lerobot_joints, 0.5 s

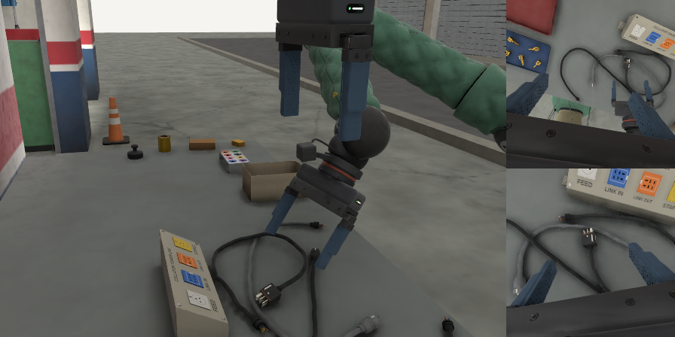R joints -46 131 46 134 67 -57 68, 668 -203 95, 56 4 -83, 32 -93 17, 100. L joints 120 22 -94 89 117 -97 68, 744 -39 344, 0 0 -100, 0 -100 0, 110. Torso joints 494. Camera 994 368 445, -38 -87 -32, -92 40 1
{"right_j1.pos": -45.6, "right_j2.pos": 131.2, "right_j3.pos": 45.6, "right_j4.pos": 134.2, "right_j5.pos": 67.0, "right_j6.pos": -57.1, "right_j7.pos": 68.0, "right_grip.pos": 91, "left_j1.pos": 120.0, "left_j2.pos": 21.8, "left_j3.pos": -94.2, "left_j4.pos": 89.2, "left_j5.pos": 117.3, "left_j6.pos": -97.1, "left_j7.pos": 68.2, "left_grip.pos": 100, "t1.pos": 493.9}

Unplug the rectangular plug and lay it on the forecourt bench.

{"right_j1.pos": -40.8, "right_j2.pos": 129.9, "right_j3.pos": 46.6, "right_j4.pos": 135.6, "right_j5.pos": 72.7, "right_j6.pos": -58.7, "right_j7.pos": 65.3, "right_grip.pos": 100, "left_j1.pos": 119.9, "left_j2.pos": 21.7, "left_j3.pos": -94.3, "left_j4.pos": 89.1, "left_j5.pos": 117.3, "left_j6.pos": -97.2, "left_j7.pos": 68.1, "left_grip.pos": 100, "t1.pos": 493.4}
